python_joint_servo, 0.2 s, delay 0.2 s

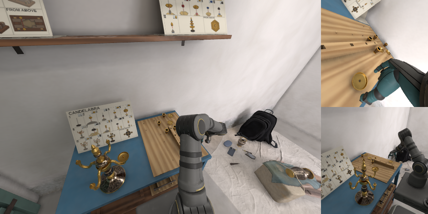R joints 15 43 -51 104 81 66 -119, 390 -294 65, 0 0 -100, 97 26 0, 44, tips 12 1 104, 13 78 106, 5 36 62. Torso joints 459. Base. Camera 21 127 707, 76 -29 -59, -36 -93 0
arm.servo_j([0.254, 0.747, -0.884, 1.814, 1.416, 1.159, -2.084])
arm.gripper.move(0.044)
arm.move_thumb(0.012, 0.001, 0.104)
arm.move_index(0.013, 0.078, 0.106)
arm.move_middle(0.005, 0.036, 0.062)
torso.move(0.459)
base.move(0.000, 0.000, 0.000)

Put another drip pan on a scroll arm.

arm.servo_j([0.264, 0.798, -0.819, 1.856, 1.498, 1.102, -2.166])
